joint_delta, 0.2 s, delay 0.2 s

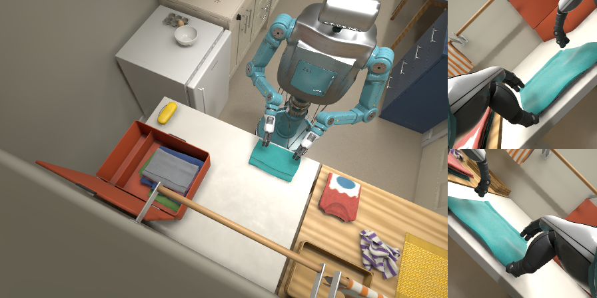R joints 12 19 -37 119 -13 -60 37, 473 -89 58, 36 9 -93, 91 16 37, 70, tips 15 4 124, 21 89 125, 4 89 125. L joints 13 21 -40 119 -13 -61 42, 472 91 57, 36 -9 -93, -92 15 -37, 70, tips 15 -4 124, 21 -89 125, 4 -89 125. Torso joints 317. Base. Camera 1129 -52 1278, -38 -17 -91, -44 90 2

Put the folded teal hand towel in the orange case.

R448493493467402584539501t500500500i500500500m500500500 L453498483468390574552501t500500500i500500500m500500500
